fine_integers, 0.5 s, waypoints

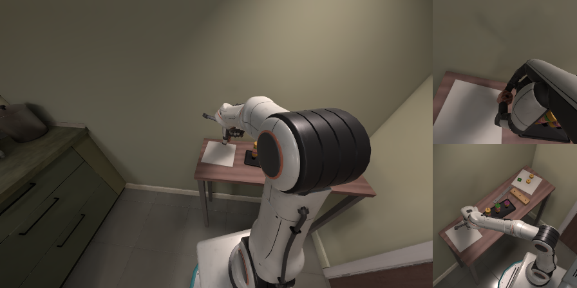R 632 -64 114, 6 7 -100, 75 -66 0, 12, tips 25 44 154, 25 90 156, 9 63 90, -14 60 80, -31 59 72. Base. Camera 22 139 682, 71 -15 -69, -21 -98 0
63157,-6418,11363,-28258,-12754,-1330,1205,2464,4351,15375,2486,9038,15632,926,6334,8960,-1435,5964,7971,-3105,5910,7192,0,0,0

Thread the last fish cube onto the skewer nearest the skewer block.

57848,-16265,17154,-27641,-14001,-1235,0,2483,4748,15246,2556,8603,15476,929,6332,8953,-1428,6139,7889,-3033,5876,7217,2,5,0
